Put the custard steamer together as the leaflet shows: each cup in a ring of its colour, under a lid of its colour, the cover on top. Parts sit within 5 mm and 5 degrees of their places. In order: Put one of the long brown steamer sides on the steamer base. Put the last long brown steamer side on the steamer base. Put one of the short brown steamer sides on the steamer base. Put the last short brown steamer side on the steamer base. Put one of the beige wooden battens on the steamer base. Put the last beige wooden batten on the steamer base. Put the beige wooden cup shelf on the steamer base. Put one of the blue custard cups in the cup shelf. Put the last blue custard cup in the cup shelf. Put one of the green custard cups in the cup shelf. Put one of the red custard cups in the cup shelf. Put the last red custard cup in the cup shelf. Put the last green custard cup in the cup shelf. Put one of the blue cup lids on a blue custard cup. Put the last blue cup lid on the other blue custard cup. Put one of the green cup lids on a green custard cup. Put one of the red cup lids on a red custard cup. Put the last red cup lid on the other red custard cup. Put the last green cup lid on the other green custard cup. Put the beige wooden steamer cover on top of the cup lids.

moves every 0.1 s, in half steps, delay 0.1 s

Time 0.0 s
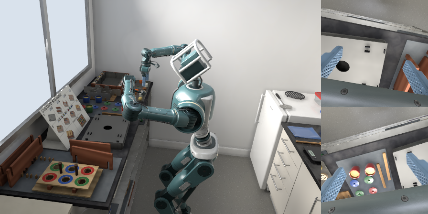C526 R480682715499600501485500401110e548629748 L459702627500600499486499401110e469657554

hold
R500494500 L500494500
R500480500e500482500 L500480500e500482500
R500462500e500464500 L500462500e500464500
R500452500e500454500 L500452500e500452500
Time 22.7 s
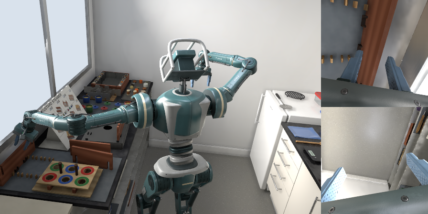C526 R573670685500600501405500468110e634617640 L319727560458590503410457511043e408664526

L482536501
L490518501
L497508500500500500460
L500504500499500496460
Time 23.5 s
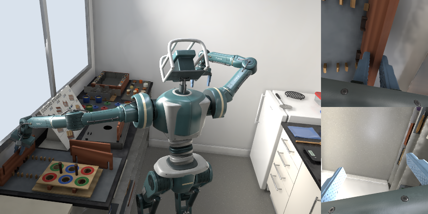C526 R573670685500600501405500468110e634617640 L316736560467594502406467511016e402665539

hold
hold
hold
L499484501
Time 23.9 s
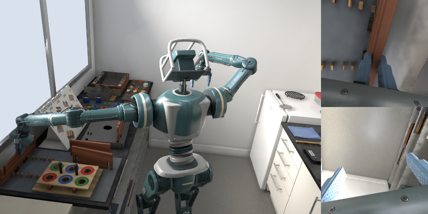C526 R573670685500600501405500468110e634617640 L316736560473596501404473511013e402665542

L503466500501502507500
L506440500
L510428499503500506500
L533438496500498500500
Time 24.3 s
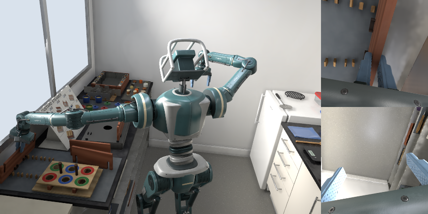C526 R573670685500600501405500468110e634617640 L317730560472596501405472512012e403665537

L562448492500498497500e536510428
L589454488500500497500
L603462488500500494500
L610466486500498492500
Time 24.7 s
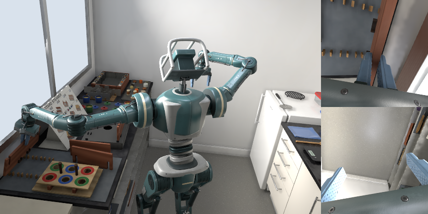C526 R573670685500600501405500468110e634617640 L329719559472596501404472511012e410666523

L612466488500498492500
L613466486500498492500e553508442
L615468488499498490500e551510449
L612468496500498489500e545512461
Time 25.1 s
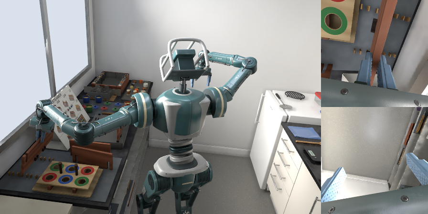C526 R573670685500600501405500468110e634617640 L351711557477597501403477510012e422667509

L610468509500498489500
L606470533501500490500
L596476554499500490500e499482499
L575482581499498490500e469470523
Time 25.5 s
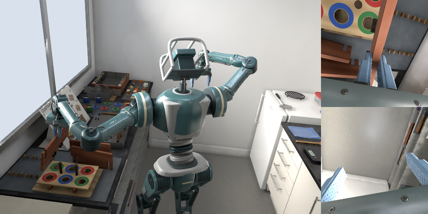C526 R573670685500600501405500468110e634616640 L374705559483599500402483508012e430668502

L555490601499498490500
L535496612
L524500615500500494500
L518500615501500493500
